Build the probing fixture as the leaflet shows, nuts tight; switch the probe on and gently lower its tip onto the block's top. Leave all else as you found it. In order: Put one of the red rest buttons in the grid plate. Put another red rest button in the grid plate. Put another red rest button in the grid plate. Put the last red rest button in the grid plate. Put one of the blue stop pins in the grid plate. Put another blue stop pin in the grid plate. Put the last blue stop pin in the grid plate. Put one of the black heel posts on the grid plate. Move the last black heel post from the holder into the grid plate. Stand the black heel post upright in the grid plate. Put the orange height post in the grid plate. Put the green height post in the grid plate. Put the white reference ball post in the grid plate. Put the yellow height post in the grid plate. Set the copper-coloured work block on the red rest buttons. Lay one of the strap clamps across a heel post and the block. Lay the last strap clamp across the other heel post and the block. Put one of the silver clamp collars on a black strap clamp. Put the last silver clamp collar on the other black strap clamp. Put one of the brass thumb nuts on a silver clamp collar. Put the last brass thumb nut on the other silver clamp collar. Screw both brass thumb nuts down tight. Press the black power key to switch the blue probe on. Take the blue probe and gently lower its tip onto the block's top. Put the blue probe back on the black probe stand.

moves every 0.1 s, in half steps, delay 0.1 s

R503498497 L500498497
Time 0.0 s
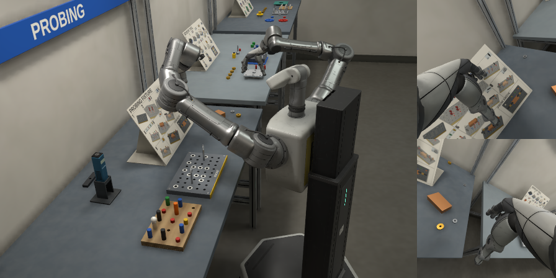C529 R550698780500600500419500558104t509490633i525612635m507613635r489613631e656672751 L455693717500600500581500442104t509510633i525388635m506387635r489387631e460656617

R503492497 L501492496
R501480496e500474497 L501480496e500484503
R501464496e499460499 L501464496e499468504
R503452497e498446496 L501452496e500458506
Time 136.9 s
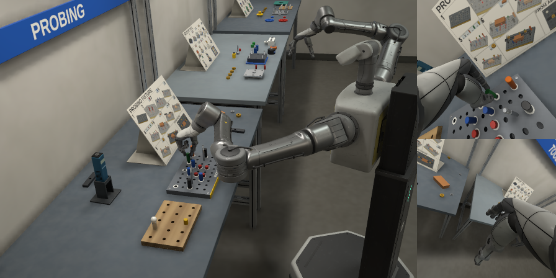C529 R613678781500600500418500558104t509490633i525612635m507613635r489613631e718652753 L467735640500600499597500477004t516464634i517437635m507451568r488453560e512691546

L501512499
L501514499t501492498i501507498
L501510499t500497499i500503499
L501506499t500501500i500499500
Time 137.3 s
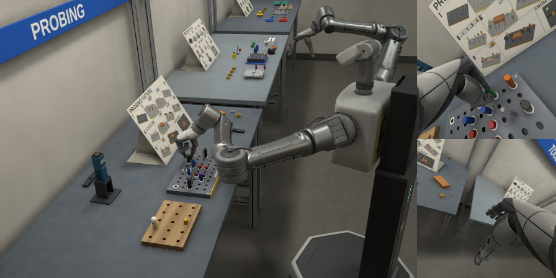C529 R613678781500600500418500558104t509490633i525612635m507613635r489613631e718652753 L467738640500600499597500477004t516464634i517437635m507451568r488453560e512693546

hold
Lt500501500i500499500
Lt500501500i500499500
Lt500503500i500497500
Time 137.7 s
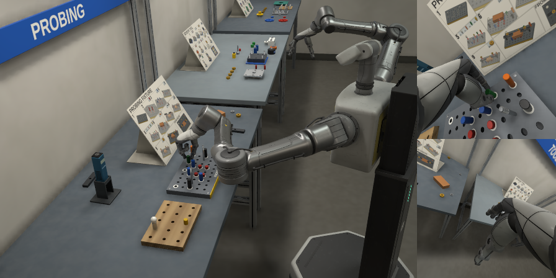C529 R613678781500600500418500558104t509490633i525612635m507613635r489613631e718652753 L467738640500600499597500477007t516466634i517435636m507451568r488453560e512693546

hold
Li500497500m500500502r500501502
Lt500499500i499498500m500501505r500501505
Lt500499500m500503506r500501505
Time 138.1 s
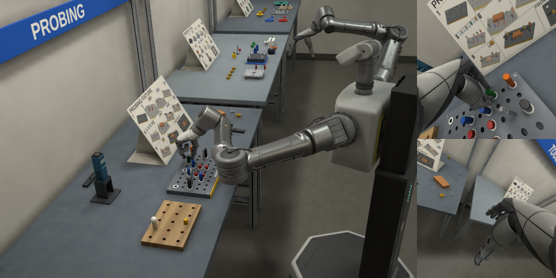C529 R613678781500600500418500558104t509490633i525612635m507613635r489613631e718652753 L467738640500600499597500477011t515468634i517431636m507452569r488454562e512693546

L501496499t500501500i499498500m500501507r501501506
L500480497t499505500i500495500r501501505
L500464492t500502500i500499500m500500503r500501505
L494460465t499504500i500497500m500500502r500502504
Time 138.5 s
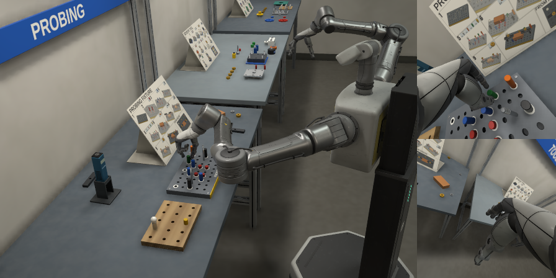C529 R613678781500600500418500558104t509490633i525612635m507613635r489613631e718652753 L466735639500600499597500477015t515471634i516427636m507453576r489455569e512691546

L486462436t500503500i500497500m499500502
L482470413m499500502
L480478403m500500502e540452429
L478482399t500501500m500499502
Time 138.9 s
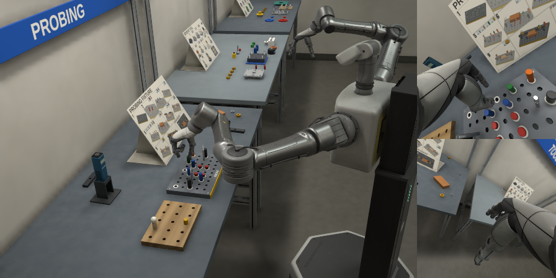C529 R613677781500600500418500558104t509490633i525612635m507613635r489613631e718652753 L462728622500600500597500477018t515474634i517425636m507454579r489457571e519682532

L478486399m500499502
L478488399
L477492398
L477492398
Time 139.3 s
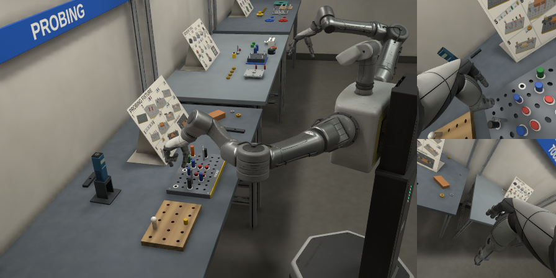C529 R613678781500600500418500558104t509490633i525612635m507613635r489613631e718652753 L457726600500600499597500477020t515474634i516424636m507453580r489457571e530672518

L478492399
L478494399
L478496399
L478498399
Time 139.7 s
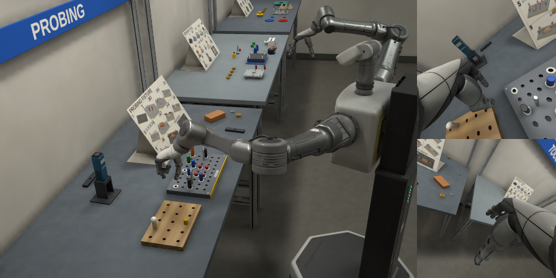C529 R613677781500600500418500558104t509490633i525612635m507613635r489613631e718652753 L452725578500600500597500477020t515474634i516424636m507453580r489457571e541662511

L478498399
L478500399
L478502399
L478504399
